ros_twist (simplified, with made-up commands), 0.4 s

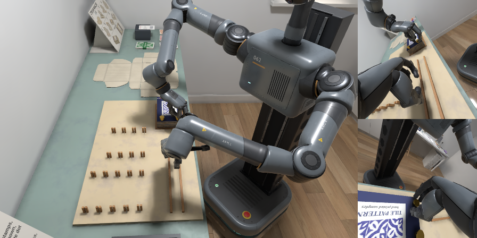R 373 -239 74, 0 1 -100, -45 89 1, 24, tips 17 26 123, 25 67 124, 6 67 124, -13 40 66. L 538 -37 78, -2 0 -100, 36 93 -1, 12, tips 17 -26 107, 26 -67 109, 6 -44 74, -13 -40 67. Base. Camera 924 459 814, -48 -59 -65, -80 60 3

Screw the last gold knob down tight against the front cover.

right_twist: {linear: {x: 0.002, y: 0.002, z: -0.001}, angular: {x: 0.01, y: 0.00, z: 2.06}}
right_gripper: {position: 0.024}
right_thumb: {thumb_x: 0.000, thumb_y: 0.000, thumb_z: 0.000}
right_index: {index_x: 0.000, index_y: 0.000, index_z: 0.000}
right_middle: {middle_x: 0.000, middle_y: 0.000, middle_z: 0.000}
right_ring: {ring_x: 0.000, ring_y: 0.000, ring_z: 0.000}
left_twist: {linear: {x: 0.000, y: 0.000, z: 0.000}, angular: {x: 0.00, y: 0.00, z: 0.00}}
left_gripper: {position: 0.012}
left_thumb: {thumb_x: 0.000, thumb_y: 0.000, thumb_z: 0.000}
left_index: {index_x: 0.000, index_y: 0.000, index_z: 0.000}
left_middle: {middle_x: 0.000, middle_y: 0.000, middle_z: 0.000}
left_ring: {ring_x: 0.000, ring_y: 0.000, ring_z: 0.000}
cmd_vel: {linear: {x: 0.000, y: 0.000}, angular: {z: 0.000}}
